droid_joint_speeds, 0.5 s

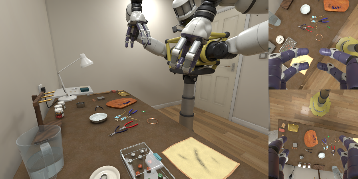R joints 118 12 -77 84 117 -110 -29, 571 0 509, 0 0 -100, -33 94 0, 202, tips 29 -117 235, 29 116 235, -29 116 235, -29 -116 235. L joints 1 104 17 125 -71 77 -101, 538 530 317, 29 -16 -94, -74 -66 -12, 35, tips 29 33 211, 29 -27 211, -29 -27 211, -29 27 211. Torso joints 612. Camera 936 1043 381, -29 -93 -24, -95 31 -2

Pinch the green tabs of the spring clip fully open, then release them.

[0.00, 0.00, 0.00, 0.00, 0.00, 0.00, 0.00, 0.00, 0.000, 0.000, 0.000, 0.000, 0.000, 0.000, 0.000, 0.000, 0.000, 0.000, 0.000, 0.000, -0.67, 0.60, 0.24, 0.10, -0.03, -0.51, -0.09, 0.89, 0.000, -0.011, -0.002, 0.000, 0.009, -0.005, 0.000, 0.009, -0.005, 0.000, -0.009, -0.005, 0.000]
